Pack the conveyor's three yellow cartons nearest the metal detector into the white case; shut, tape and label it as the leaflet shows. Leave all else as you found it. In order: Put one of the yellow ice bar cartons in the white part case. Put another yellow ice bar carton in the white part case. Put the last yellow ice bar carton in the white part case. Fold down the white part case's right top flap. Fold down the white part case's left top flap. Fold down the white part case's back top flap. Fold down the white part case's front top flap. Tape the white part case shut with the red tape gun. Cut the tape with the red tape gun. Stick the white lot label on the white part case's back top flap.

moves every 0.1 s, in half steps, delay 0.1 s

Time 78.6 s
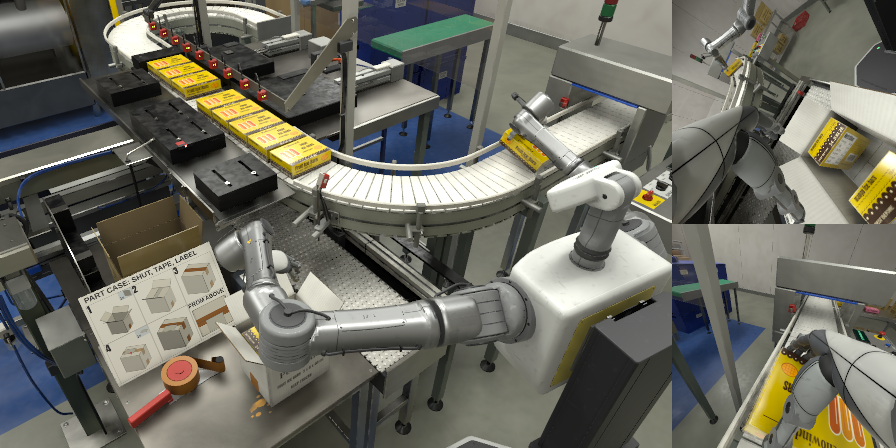C538 R666720676471587540575495566104t508484629i525625627m507625626r489626624e701717568 L458750500484594530411500454104t509510633i525388635m506387635r489387631e479684400

R492466489525474526500t498534505e543526477
R495468488523474525500t498534505
R496470487520472526500t498534505
R497474485521474529500t498535504
R501474485521476529500t498535504
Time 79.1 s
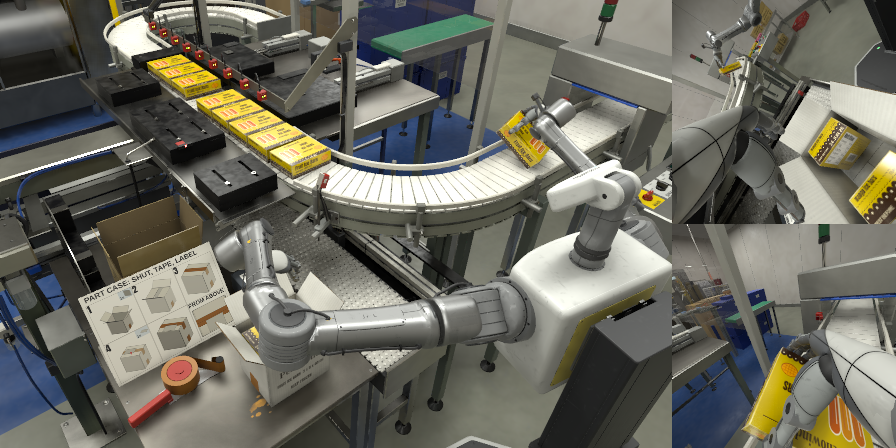C538 R662712674442568545558496581104t508483629i525624627m507625626r489626624e713724562 L458750500484594530411500454104t509510633i525388635m506387635r489387631e479684400

R509478482519478530500t498535504
R517480480517480533500t497534504
R531486478517486538500t497534504
R545490478516492539500t497534504
R553498475513494540500t497534504r501495502
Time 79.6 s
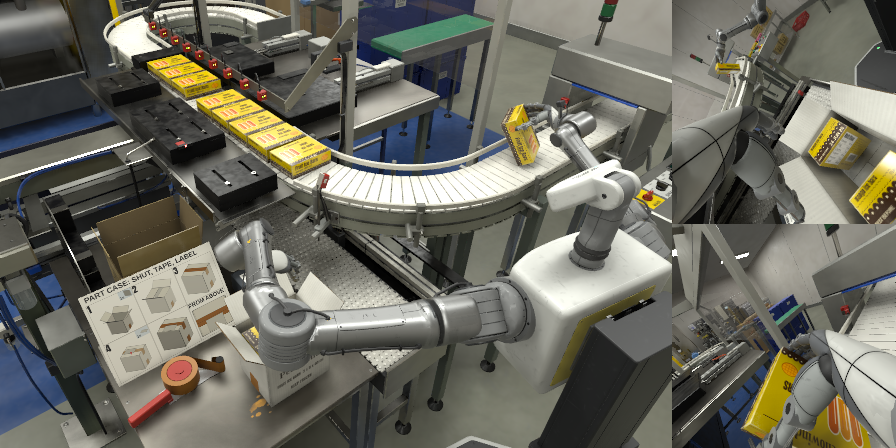C538 R664706669417538541543496590104t508484629i525625627m507626626r488626624e722733553 L457750500484594530411500454104t509510633i525388635m506387635r489387631e479684400

R557504475513498540500t497533504
R557510475513500540500t497533504m500491502
R554514473516500539500t497533504
R552516473517500538500t497533504
R548514475516500535500t497525504i500485505m500493502r500496502
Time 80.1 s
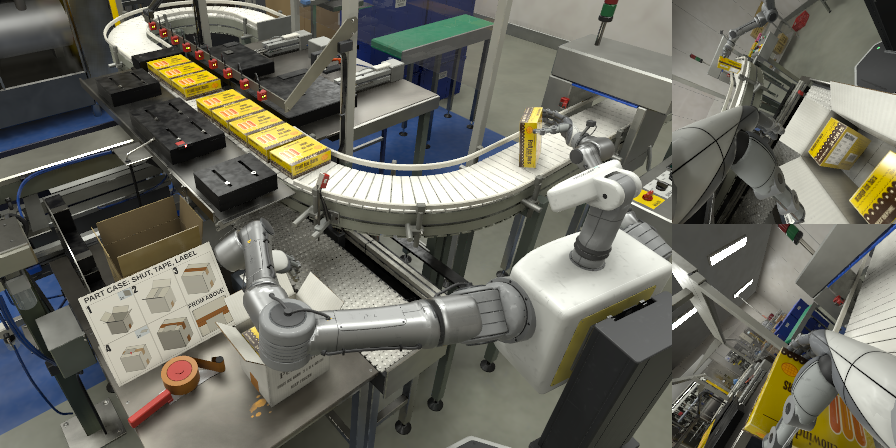C538 R678707663409500541541501591104t508484629i525625627m507626626r489626623e727747540 L458750500484594530411500454104t509510633i525388635m506387635r489387631e479684400

R532508485511500523500t499508502i500495502m500498501r500499501
Rt500499500i500501500m500501500r500500499
R499496497i500501499m500501499r500500499
R497496496t500501500r500501499
Rt500501500i500500499m500501499r500501499
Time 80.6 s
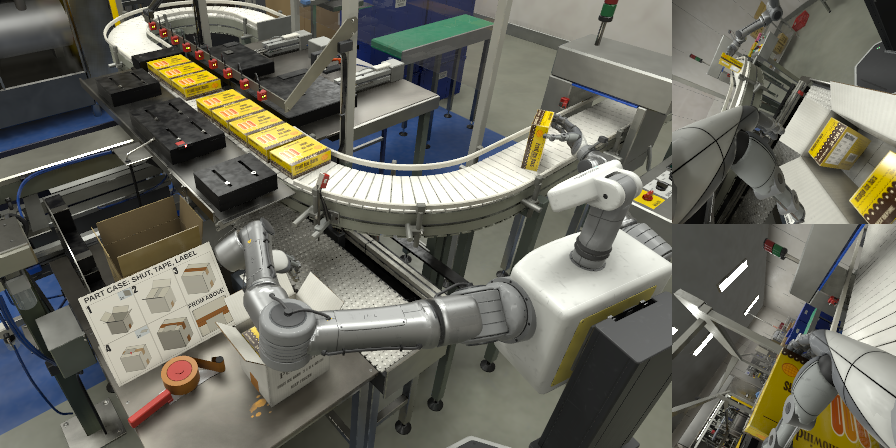C538 R685708660411481541541501591104t508480628i525627626m506628626r489627622e728752535 L458750500484594530411500454104t509510633i525388635m506387635r489387631e479684400

Rt500499499i500502498m500503497r500503498
Rt499491497i500506495m500507494r500507494
Rt499486491i500510490m500510491r500508493
Rt499487491i500510491m500509492r500508493
Rt499492493i500504496m500505496r500504497
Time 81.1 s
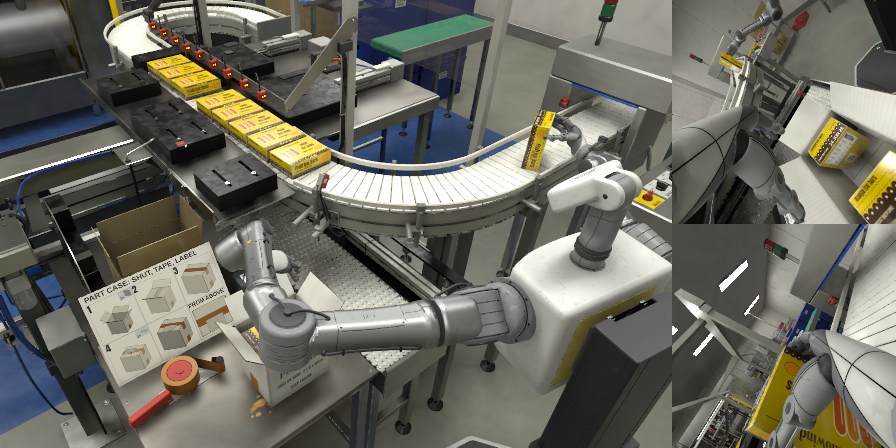C538 R685708660411481541541501591104t507474626i525634620m506635619r489634617e728752535 L458750500484594530411500454104t509510633i525388635m506387635r489387631e479684400

Ri500500501m500501500r500501499
R504494497502498496500i500498503m500498502
R514474494507490481500t500498498m500497503
R529454492513484466500t500499499i500499501e596382506
R532448489515482456500t500499499e559400516
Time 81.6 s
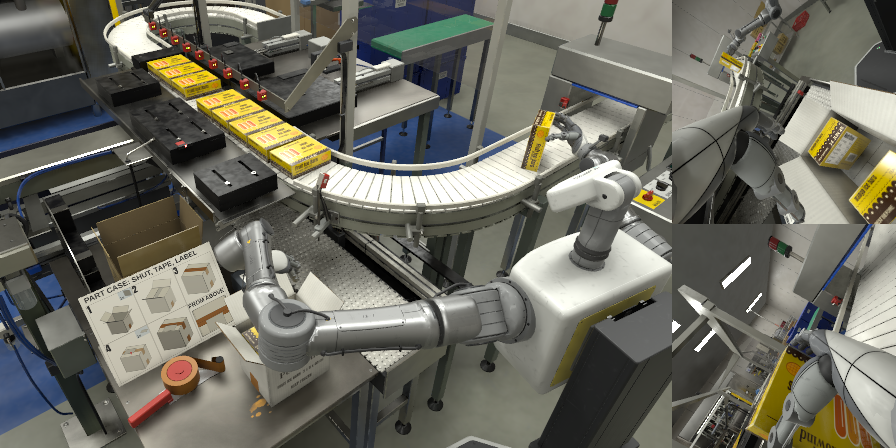C538 R685706660408485537538496592104t506466619i525637618m507638617r489638614e735746535 L457750500484594530411500454104t509510633i525388635m506387635r489387631e479684400

R523450489515478452500t500501500i500497502m500498501r500498502
R510456494517476448500t500504504i500493505m500495504r500495505
R502466501521474446500t501509508i500490508m500492507r500492507
R496472503519474445500t501511507i500489508m500490508r500490508
R495476502519474445500t501512506i500489508m500489508r500489508
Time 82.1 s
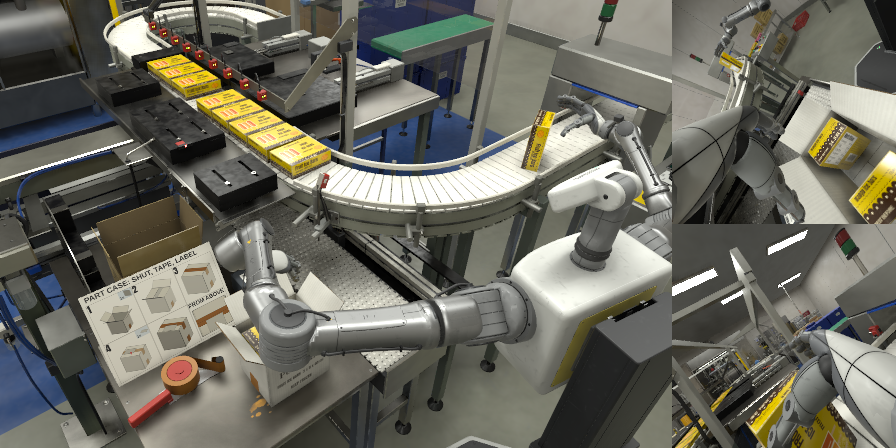C538 R690697658404523519511469594104t506470622i525630623m506632622r489633618e740726543 L457750500484594530411500454104t509510633i525388635m506387635r489387631e479684400

R492478503520474443500i500489507m500489507r500489507
R489480504520474443500i500489507m500489507r500489507
R484482505520476443500t500502500i500489505m500489505r500489505
R482482504523476442500t500503501i500489503m500489503r500489503
R480484503523474442500t501507504i500489501m500489502r500489501
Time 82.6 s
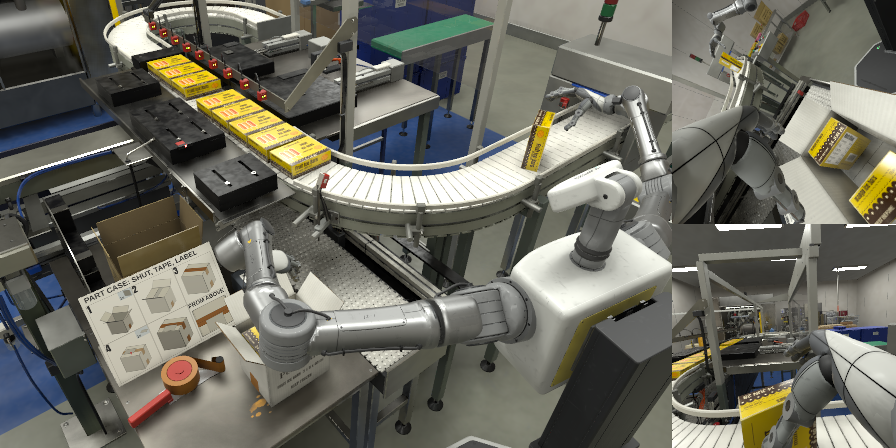C538 R688694659425566506468457585104t508482629i525613634m506615634r489616630e732706556 L458750500484594530411500454104t509510633i525388635m506387635r489387631e479684400

R480486503520474443500t501508504i500491500m500491501r500490501
R480488503520474443500t501510503i500496500
R480488503521474441500t501510502i500497500m500496500r500494500
R479488501523474442500t501509501i500498500m500496500
R478490500522476444500t501505500r500498500
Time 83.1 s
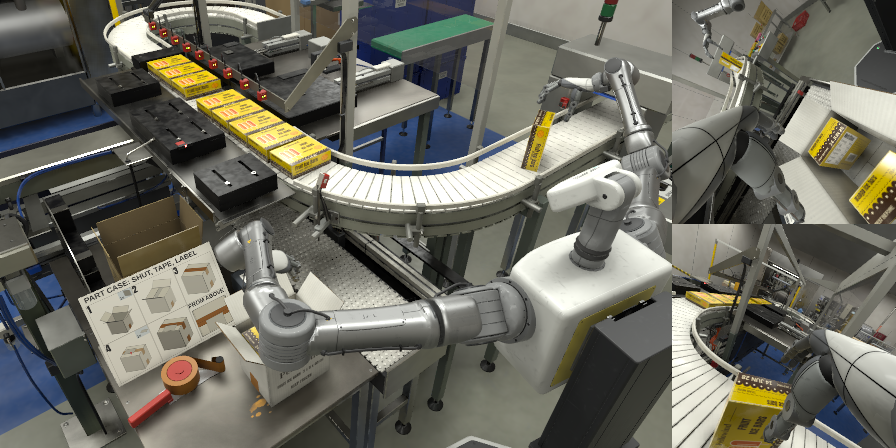C538 R684692661469595508429471564090t509495634i525601636m506602636r489601632e719690565 L458750500484594530411500454104t509510633i525388635m506387635r489387631e479684400

R482492500518478451500t501504500
R485494499515480458500t501503500
R489496499511486470500t500503500i500498500m500499500
R494498499507492481500t500511501i500493501m500496500
Rt500501500i500501500m500500499
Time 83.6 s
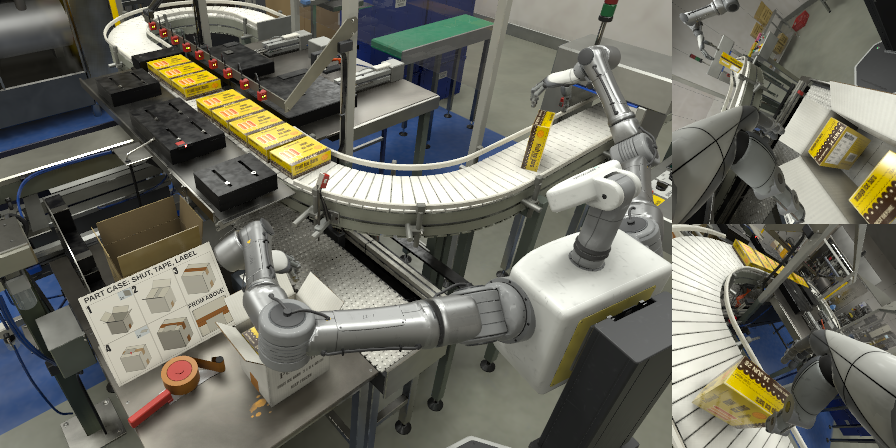C538 R681691663507597521411497545080t511502634i525598636m506599636r489599631e711683568 L457750500484594530411500454104t509510633i525388635m506387635r489387631e479684400

R502498496502498496500i500502500m500501500
R502498496i500504499
hold
hold
hold
hold
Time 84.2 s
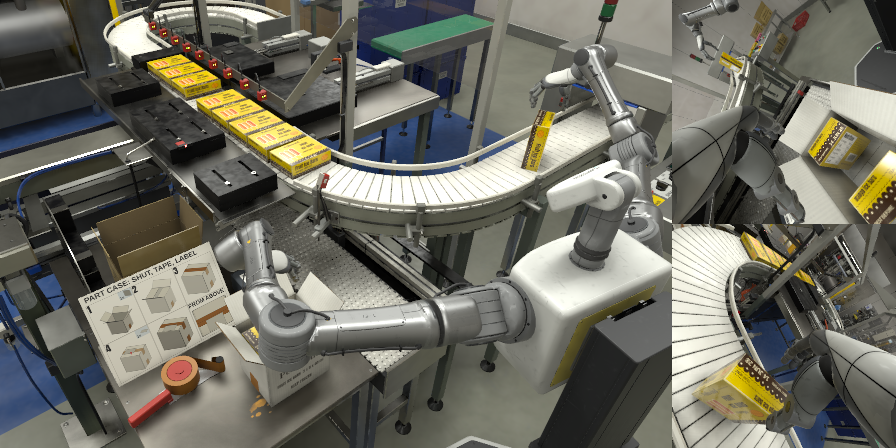C538 R681691663511597523410500543079t511503634i525599635m506599636r489599631e711683568 L457750500484594530411500454104t509510633i525388635m506387635r489387631e479684400

R499498497
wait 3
R496520498491498504500 Le500516504
R492540498482496509500
R492546498485498508500
R496538498
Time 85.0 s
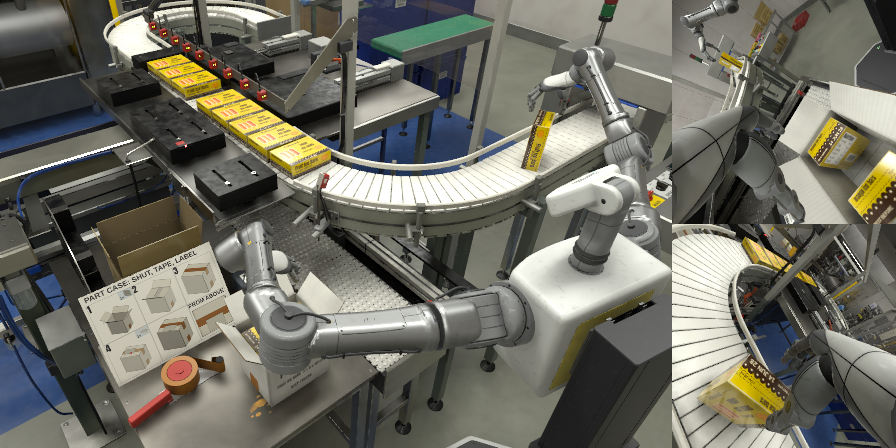C538 R679696663508598517409500542079t511503634i525599635m506599636r489599631e707684569 L458750500484594530411500454104t509510633i525388635m506387635r489387631e479685399

R503538495
R504532496
R502520496
hold
hold
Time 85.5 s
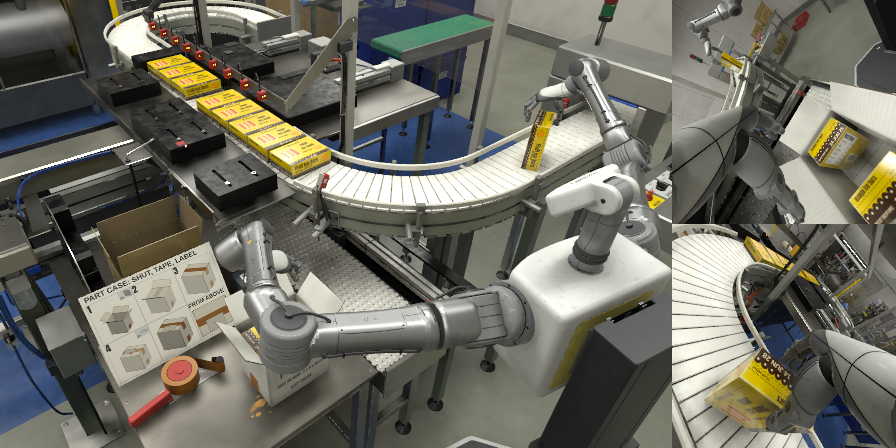C538 R679704663506599514409500542079t511503634i525599635m506599636r489599631e709690569 L458750500484594530411500454104t509510633i525388635m506387635r489387631e479685399

Rt500501500i500497500m500498500r500499500
Rt501504500i500494500m500495500r500495500
Ri500494500
Rt501504500i500494500m500495500r500495500
Rt501504500i500494500m500495500r500495500
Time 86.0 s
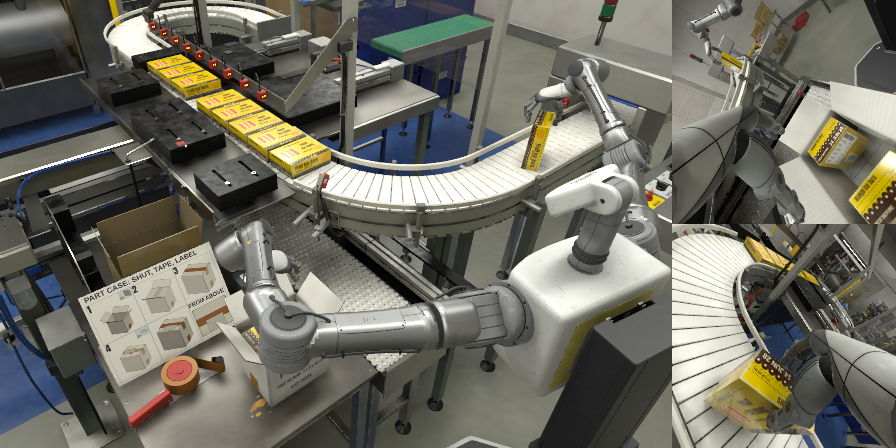C538 R678705663506599514409500542072t511506634i525594635m506595636r489595631e709690569 L457750500484594530411500454104t509510633i525388635m506387635r489387631e479685400

Rt501504500i500494500m500495500r500495500
Rt500499500i500495500m500495500r500495500
Rt500499500i500495500m500495500r500495500
Ri500495500m500495500r500495500
Ri500495500m500494500r500495500
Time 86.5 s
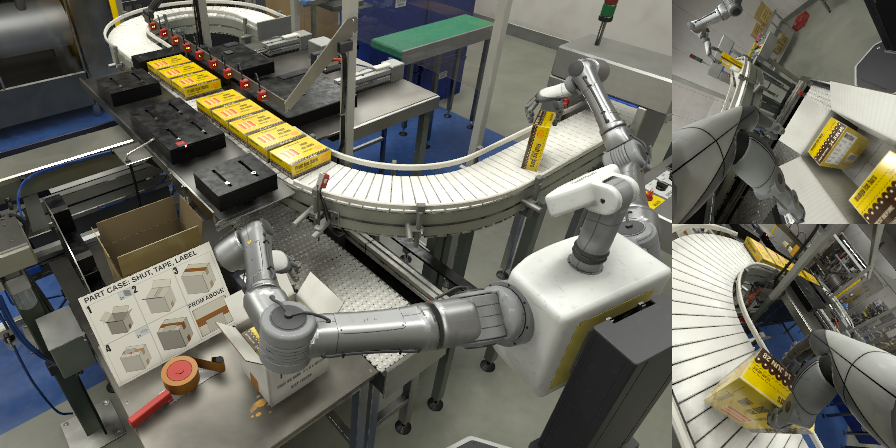C538 R679705663506599514409500542062t512508634i525585635m506587636r489588631e709690569 L457750500484594530411500454104t509510633i525388635m506387635r489387631e479685400

Ri500495500m500494500r500495500
Ri500496500m500494500r500495500
Ri500501500m500494500r500495500
Rt500502500i501500500m500499500r500494500
Rt501516500i500493499m500497499r500494500
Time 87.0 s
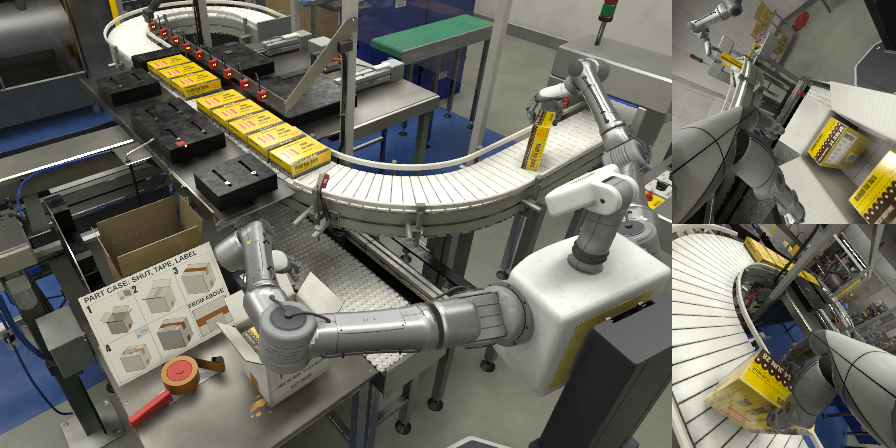C538 R678705663506599514409500542056t511507634i525580635m506579636r489580632e709690569 L457750500484594530411500454104t509510633i525388635m506387635r489387631e479685400

Rt502531496i499485497m500493497r500496499
Rt503540492i498480495m500489496r500494498
Rt503539492r500493498
Rt503540491i498478494m500486496r500493498
Rt503539491
Rt503539491
R502494496t503540491r500494499
R502476496t503540491
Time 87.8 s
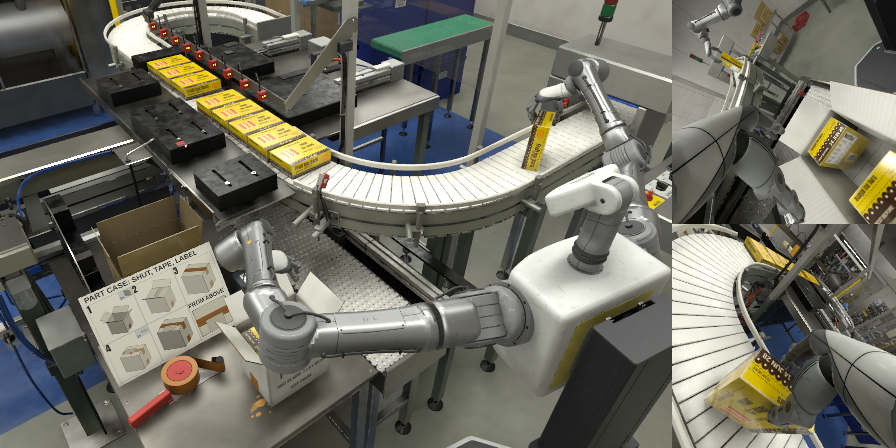C538 R679705663506599514409500542051t512511634i525578635m507578635r489578631e709690569 L457750500484594530411500454104t509510633i525388635m506387635r489387631e479685400

R502452496t503540491
R501438494t503540491
R497434492t503540491
R490440488500498500500t503540491
R480448483500496500500t503540491
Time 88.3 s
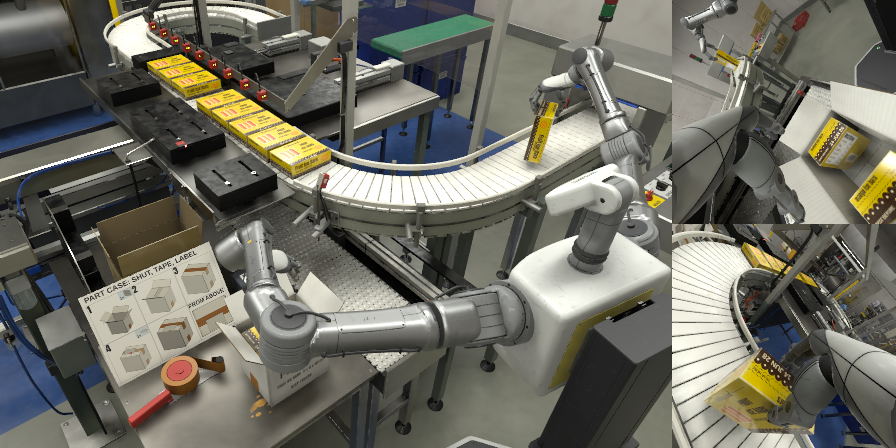C538 R679694663506599514409500542051t512511634i525578635m507578635r489578631e704682570 L458750500484594530411500454104t509510633i525388635m506387635r489387631e479685399

R448466460501492498500t503540491
R415482437501488498500t503540491e521536499
R398492423500484500500t503540491e515540501
R390494420499482502500t503540491e497532505
R386496420499482502500t503540491e482528509
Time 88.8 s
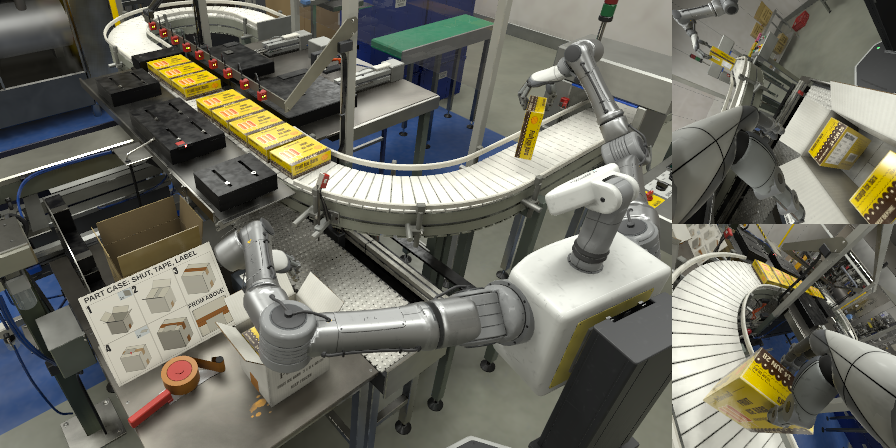C538 R662687652506599515406500534051t512511634i525578635m507578635r489578632e706685570 L458750500484594530411500454104t509510633i525388635m506387635r489387631e479684399

R384498419497482501500t502540491e473524509
R386496420497482501500t502540491
R386494420499482502500t502540491
R388494421499482502500t502540491
R388494421499482502500t502540491
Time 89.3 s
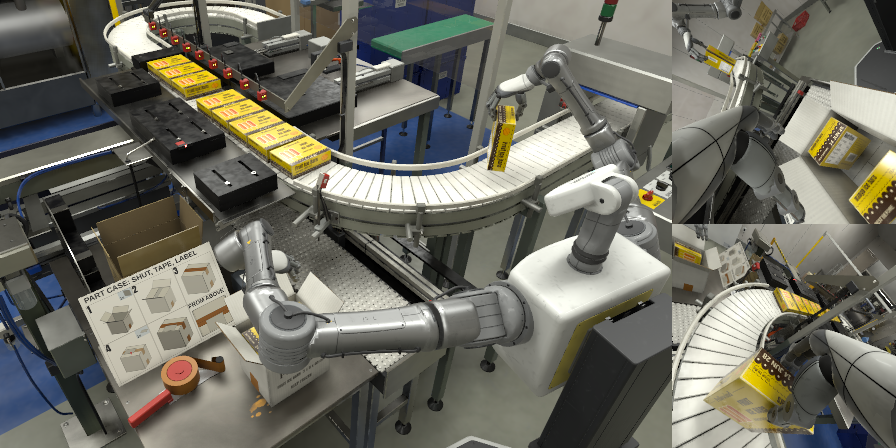C538 R631687631504599516402501518051t512511634i525578635m507578635r489578632e701691572 L457750500484594530411500454104t509510633i525388635m506387635r489387631e479685399

R388494421499482502500t502540491
R388496421499482502500t502540491
R388496421497482501500t502540491
R390494422499484502500t502540491
R391494422499484502500t502540491
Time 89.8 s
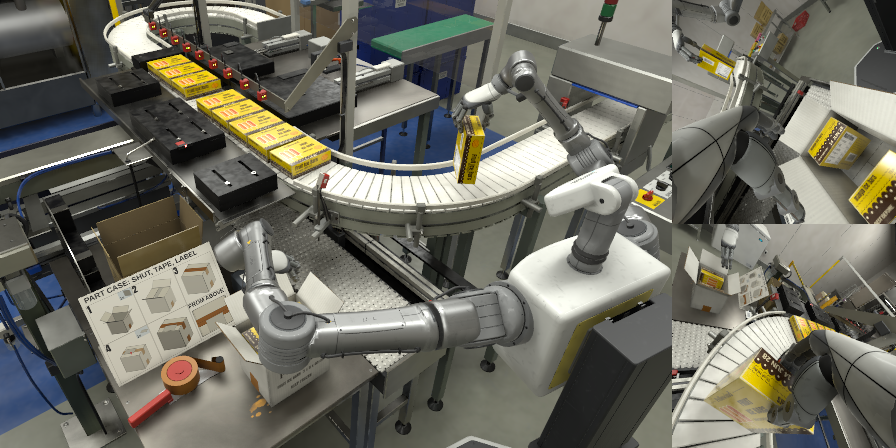C538 R599687610501599516400501502051t512511634i525578635m507578635r489578632e684693575 L457750500484594530411500454104t509510633i525388635m506387635r489387631e479685399

R391494422499482502500t502540491
R390494422499482502500t502540491
R391494422499482502500t502540491
R393494423502484501500t502540491
R391494422502484501500t502540491
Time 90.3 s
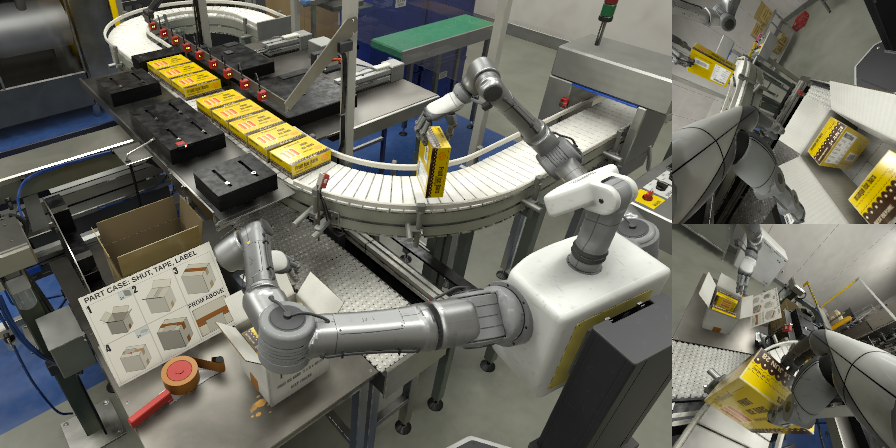C538 R568686589498599515401500486051t512511634i525578635m507578635r489578632e660691574 L457750500484594530411500454104t509510633i525388635m506387635r489387631e479685399

R391494422499482502500t502540491
R391494422499482502500t502540491
R393494423501484503500t502540491
R393494423501484503500t502540491m499487496
R393494423501482503500t502540491
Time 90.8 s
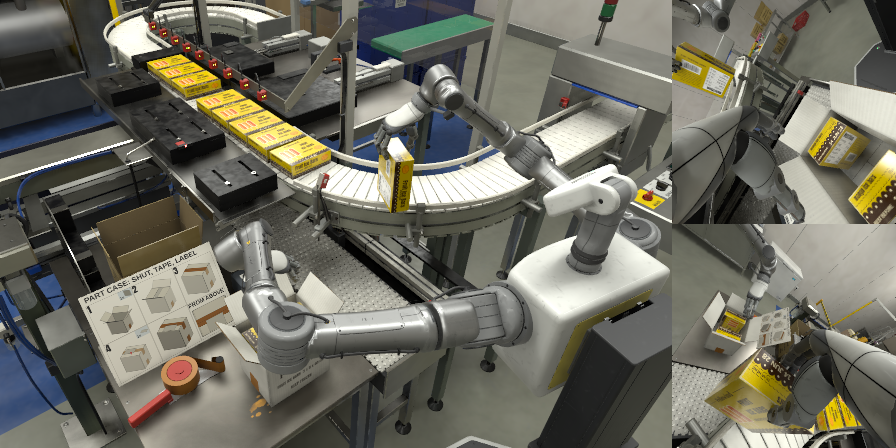C538 R540686570497599514404501471051t512511634i525578635m507578635r489578632e634685566 L457750500484594530411500454104t509510633i525388635m506387635r489387631e479685399

R395494424501484503500t502540491
R405494431501486503500t502540491r500493498
R422494442501488503500t502540491
R448494460501492503500t502540491
R472494477501494503500t502540491r500494499
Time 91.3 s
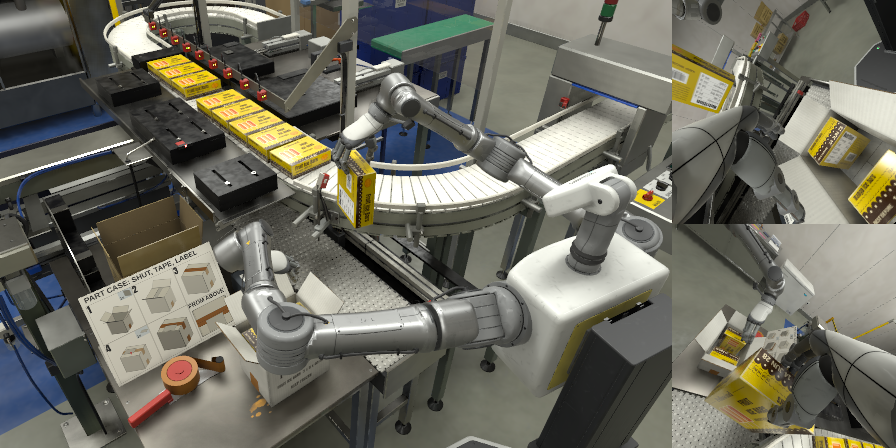C538 R511686551494599513410501457051t512511634i525578635m506578635r489578631e611678549 L457750500484594530411500454104t509510633i525388635m506387635r489387631e479685399

R489494490t501540491
R499494497t501540491
Rt501540491
R505496498502500501500t501540491
Rt501540491
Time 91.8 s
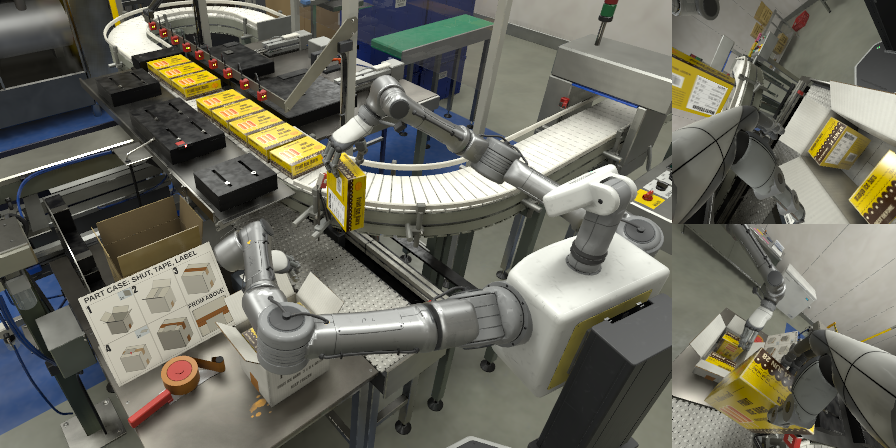C538 R504686546493599513411500454051t512511634i525578635m506578635r489578632e606676545 L457750500484594530411500454104t509510633i525388635m506387635r489387631e479685399

Rt501540491
R505494498t501540491
Rt501540491
Rt501540491 B499503503
Rt501540491 B497512512
Rt501540491 B493524523
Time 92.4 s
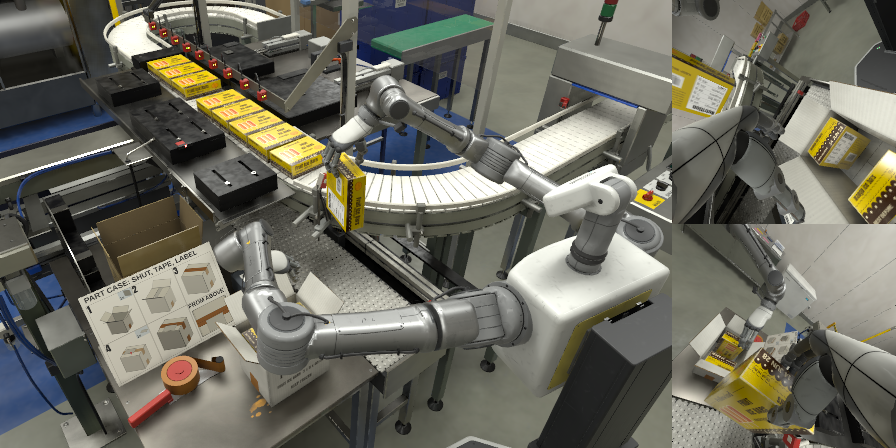C538 R504686546493599514411500454051t512510634i525578635m506578635r489578632e606676544 L457750499484594530411500454104t509510633i525388635m506387635r489387631e479685398

Rt501540491 B489535534
Rt501540491 B486543541
Rt501540491 B486545544
Rt500540491 B487543542
Rt500540491 B489536535
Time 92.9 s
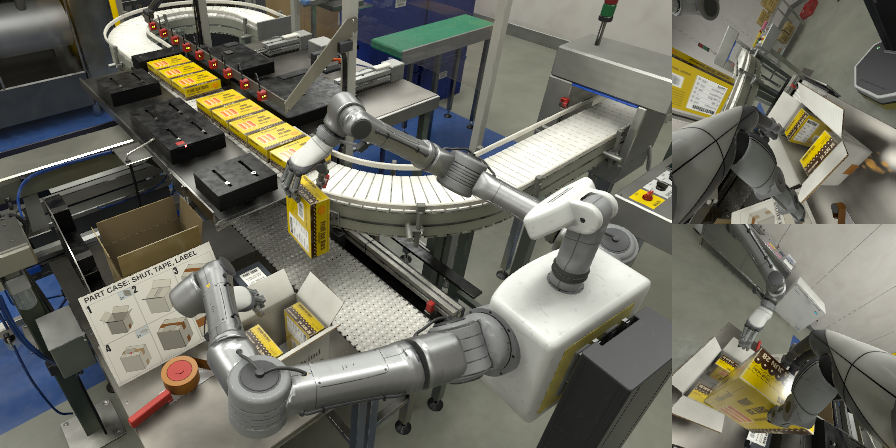C538 R476686513491599513418500443051t512510634i525578635m506578635r489578632e578676525 L435750460481594528418500443104t509510633i525388635m506387635r489387631e471684364

R516494513t500540491 B492526525
Rt500540491 B496513513
Rt500540491
Rt500540491
Rt500540491
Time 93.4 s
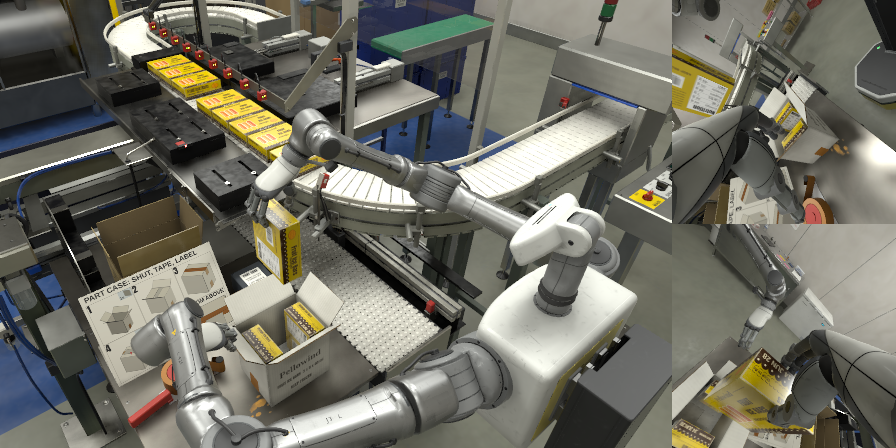C538 R462686492490599512423500437051t512510634i525578635m506578635r489578632e563676513 L426750437479594526423500437104t509510633i525388635m506387635r489387631e468685344

Rt500540491
Rt500540491
Rt500540491
Rt500540491
Rt500540491
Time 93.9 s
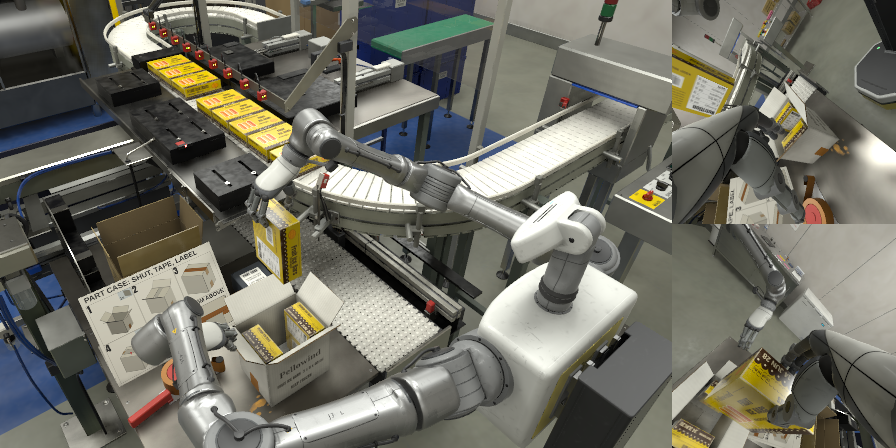C538 R462686492490599512423500436051t512510634i525578635m506578635r489578632e562676512 L426750437479594526423500437104t509510633i525388635m506387635r489387631e468685344

Rt500540491
R505496498t500540491
R506520496t500540491
R507554499t499540491
R507574504t499540491
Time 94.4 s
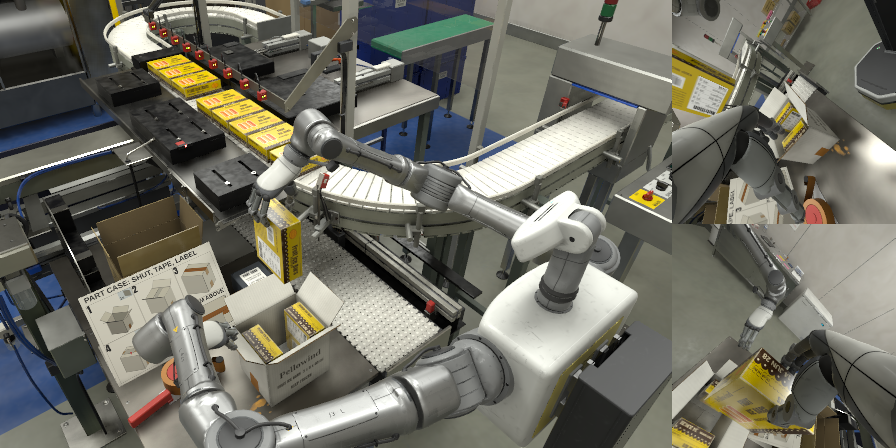C538 R463688493490599512423500437051t512510634i525578635m506578635r489578632e563678513 L426750437479594526423500437104t509510633i525388635m506387635r489387631e468685344

R506578505t499540491
R507578504t499540491
R508578502t499540491
R508574502t499540491
R508572502t499540491m500488497r500493498
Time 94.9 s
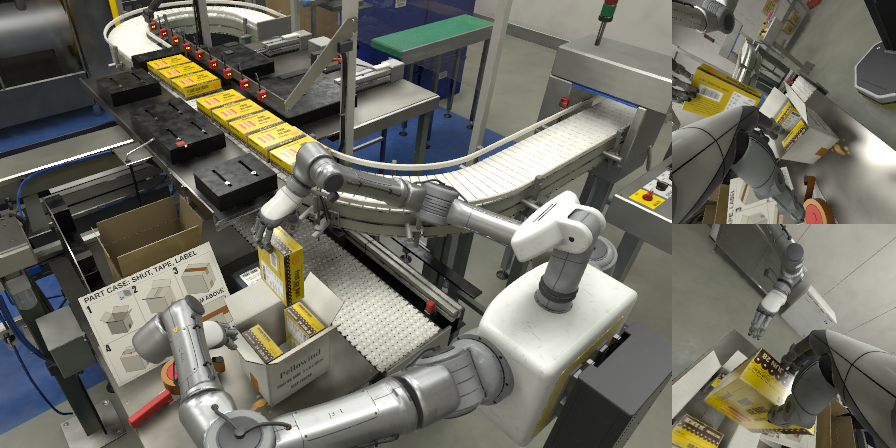C538 R463710494490599512423500437051t512510634i525578635m506578635r489578632e565695519 L426750437479594526423500437104t509510633i525388635m506387635r489387631e468685344

R506550501t499540491
R506522501t499540491
R505502498t499540491
Rt499540491
Rt499540491
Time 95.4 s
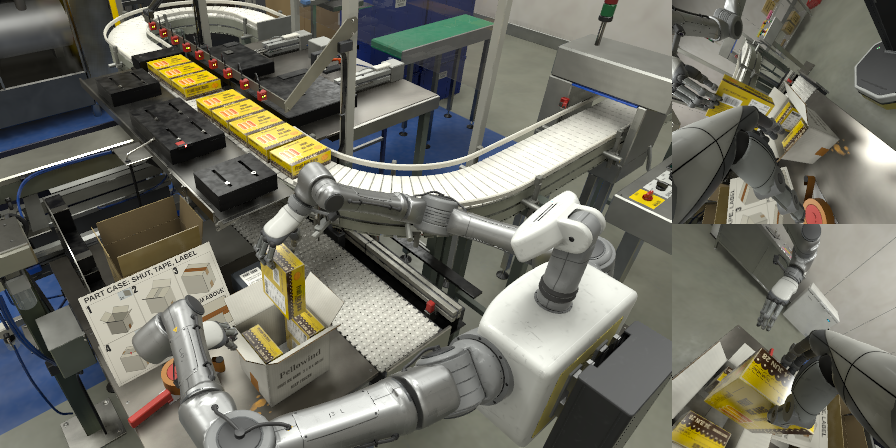C538 R463722495490599512423500437051t512510634i525578635m506578636r489577631e567704520 L426750437479594526423500437104t509510633i525388635m506387635r489387631e468685344

Rt499540491
Rt499540491
Rt499540491
Rt499540491
Rt499540491
R507492499t498540491r500494499
Rt498540491
R504494500t498540491
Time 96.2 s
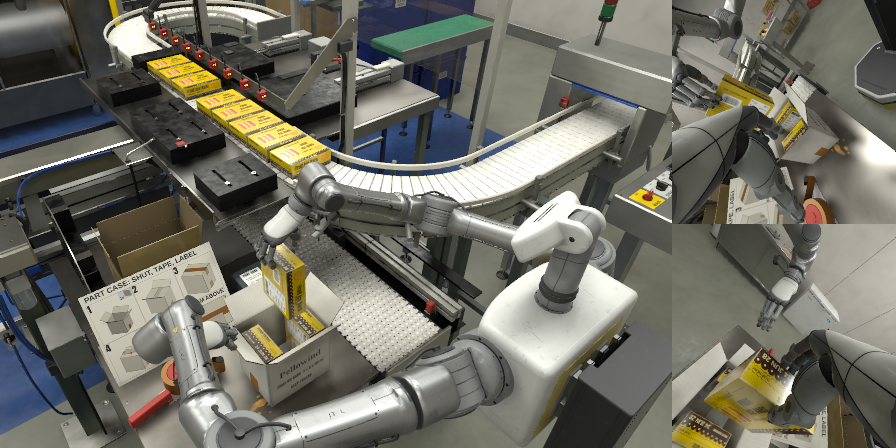C538 R464722494490599512423500437051t512510634i525578635m506578636r489578632e567703520 L426750437479594526423500437104t509510633i525388635m506387635r489387631e468685344

Rt498540491r500493498
R505504498t498540491
R505528498t498540491
R505552498502498501500t498540491
R505562498t498540491
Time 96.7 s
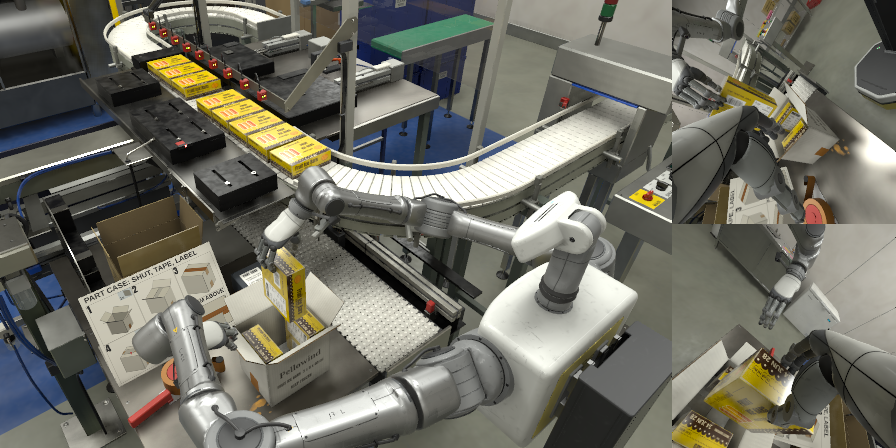C538 R464727494490599512423500436051t512510634i525578635m506578636r489578631e568706520 L426750437479594526423500437104t509510633i525388635m506387635r489387631e468685344

R507562499t498540491
R507560499t498540491
R505562498t498540491
R505566498t498540491e505534494
R505572498t498540491e508536493
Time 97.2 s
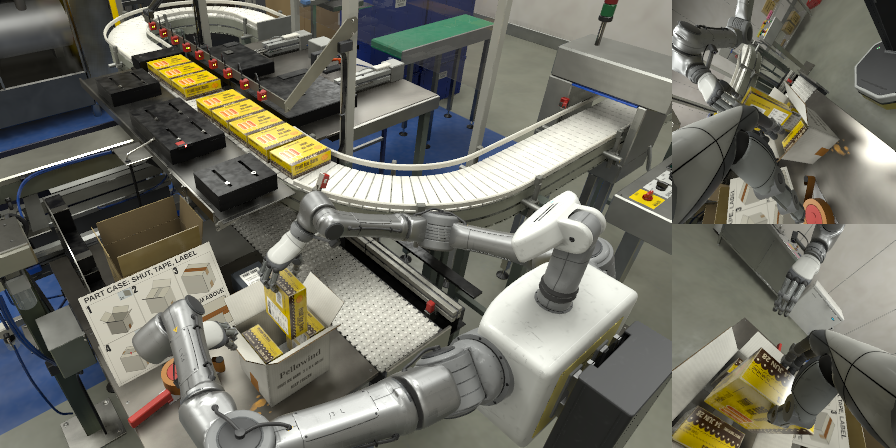C538 R464745494490599513423500436051t512510634i525578635m506578636r489578631e570717520 L426750437479594526423500437104t509510633i525388635m506387635r489387631e468685344

R504578500t498540491m500487496e506540488
R505582498t498540491e506544483
R504584500t498540491e506542483
R505584498t498540491
R504582497t498540491
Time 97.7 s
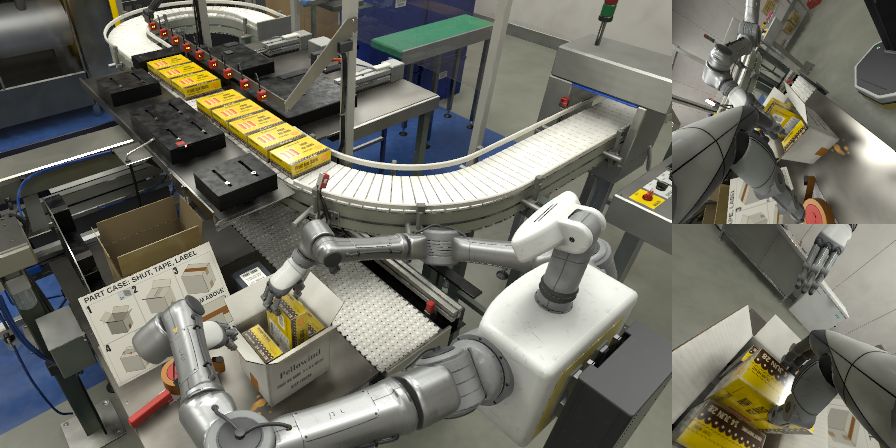C538 R464769494490599513423500436051t512510634i525577635m507578636r489578631e573729518 L426750437479594526423500437104t509510633i525388635m506387635r489387631e468685344

R504578497t498540491
R504566500t498540491
R504552500t498540491
R504536500t498540491
R505526498t497540491
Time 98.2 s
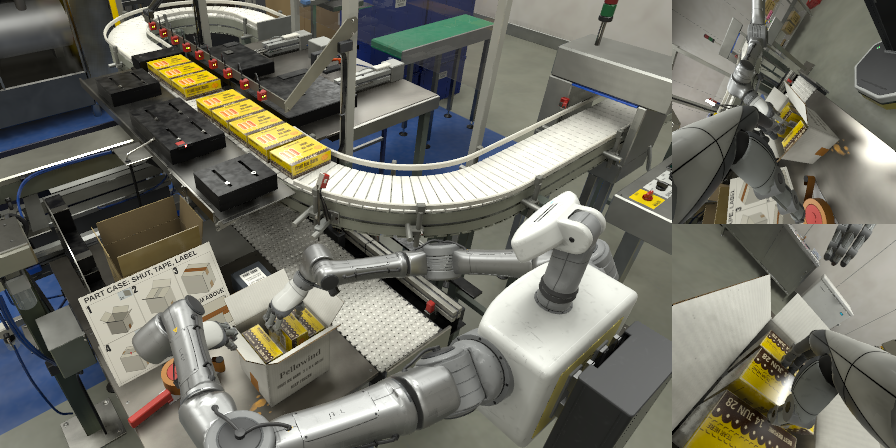C538 R464787494490599513423500436051t512510634i525577635m507578636r489578631e575738513 L426750437479594526423500437104t509510633i525388635m506387635r489387631e468685344

R504520497t497540491
R504524500t498527496i499487497m499492498r500496499
Rt499507500i500497500m500498500r500499500
Rt500501500i500501500m500501500r500501500
R505518503496500503500t500501500i500501500r500501500
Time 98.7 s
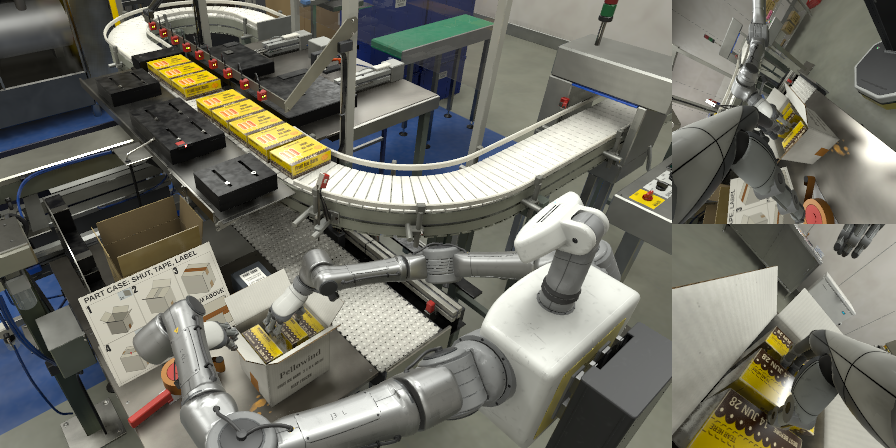C538 R464791494490598515424502436053t512508634i526578636m507578636r489578632e574739511 L426750437478594526423500437104t509510633i525388635m506387635r489387631e468685344

Rt500501500i500501499m500501499r500501500
Rt500500501i500501500m500501500r500502500
Rt500497500i500504500m500504500r500504500
Rt500498500i500507500m500508500r500508500
Rt500501500i499506500r500507500
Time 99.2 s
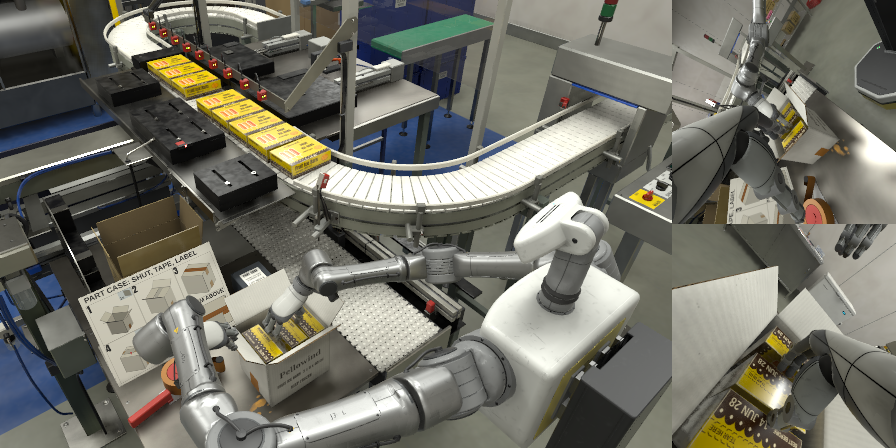C538 R464791494490598515424502435058t512507633i526582635m507581636r489581632e574739511 L426750437478594526423500437104t509510633i525388635m506387635r489387631e468685344

Rt500503501i499504500
Rt501504501
Rt501505501
Rt501505501
Rt501506501
Rt501506501
R505512503t501507501 L500504513498496499500t500498501i500502501m500502500r500502500
R505498503 L497522550493486492500t501494501i500506501m500506500r500506500
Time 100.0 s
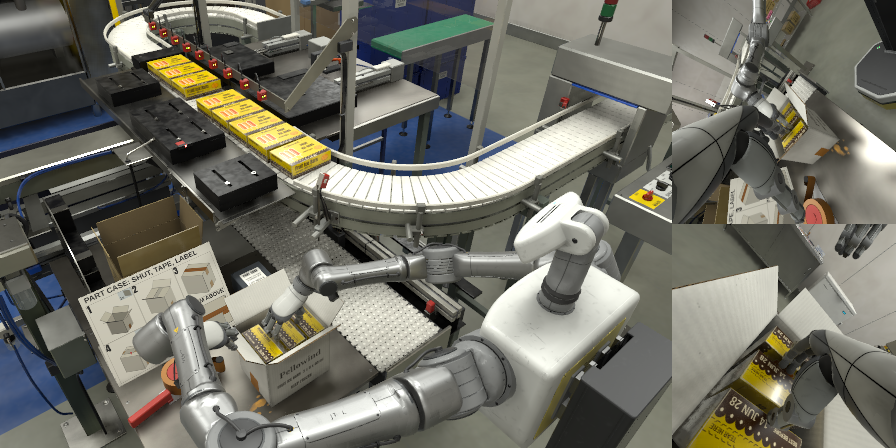C538 R464791494490598515424502436062t512509634i525587635m507587636r489587631e574739511 L426750437478594526423500437104t509510633i525388635m506387635r489387631e468685344

R504480502t501507500 L494538578487478487500t501491500i500509500m500509500r500509500
R502456501t501505500 L494538582487476487500t502490500i500508499m500511500r500510500
R504434500t500500499 L500528567489480490500t502490500m500511500r500510500
R508410497t500498499 L503516542492486494500t501495500i500505499m500505500r500505500
R512400499t499496499i500501500m500502499r500502500 L503508524496492498500t501495500i500505500m500505500r500505500
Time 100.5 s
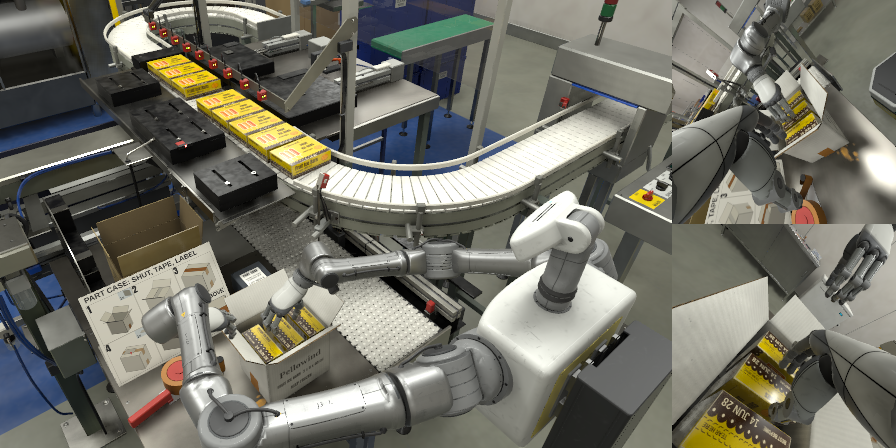C538 R464783495489599513423500436055t513516634i525587635m507587636r489587631e575737514 L424759454486598513434501424081t511497634i525400635m506400635r489399631e461696359

R520410510500498500500t500498500 L501504512500496500500i500506500m500504500r500504500
R534430526502496501500m500501500 L502502505500498500500t500493500m500503500r500504500
R556456544504494502500 Lt500499500i500501500r500501500
R574480558503494504500e561504560 Li500501500r500501500
R585492568504492504500e572508561
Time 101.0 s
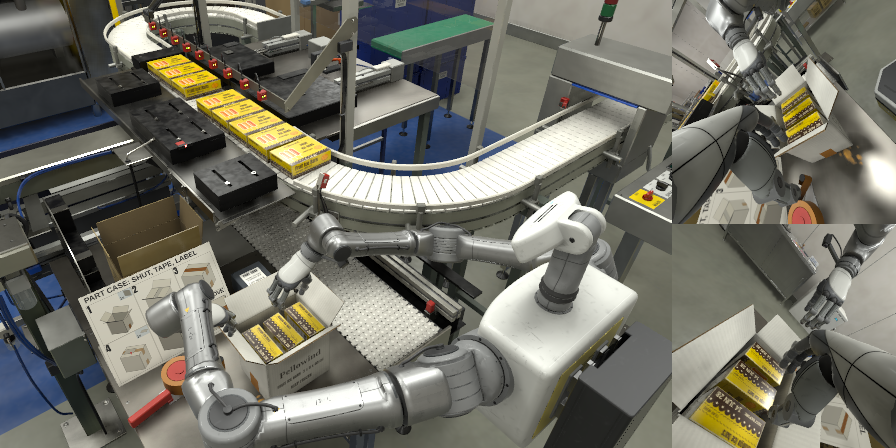C538 R471763500487598515425500434059t512513634i525588635m507589635r489589631e580731524 L424760457487599511438500422068t512490634i525406635m506406635r489405631e460698362

R588496569504492504500
R587496567505492503500
R586496568505490503500
R586498568505490503500
R588498569503492504500
